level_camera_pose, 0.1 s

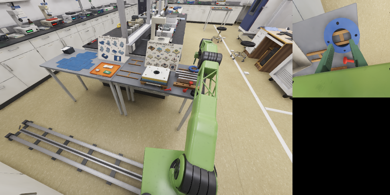R 610 627 1095, 2 100 8, 96 0 -29, 45. Base. Head 5 49. Camera 704, 0 75 66, 100 0 0
R653657524502600508596500471045 B500500500 E500500

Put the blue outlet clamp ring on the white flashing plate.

R653664524502600508596500471045
